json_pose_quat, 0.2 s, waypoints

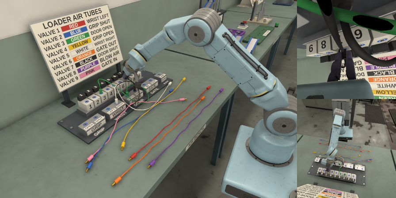R 758 -60 936, 61 -19 -77, 31 95 1, 12. Base. Camera 160 735 1472, 42 -71 -57, -87 -49 -3
{"arm": {"position": [0.758, -0.060, 0.936], "rotation": [0.339, 0.150, 0.927, -0.049], "gripper": 0.012}, "base": [0.000, 0.000, 0.000]}

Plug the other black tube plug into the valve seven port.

{"arm": {"position": [0.758, -0.060, 0.934], "rotation": [0.335, 0.150, 0.929, -0.050], "gripper": 0.025}}
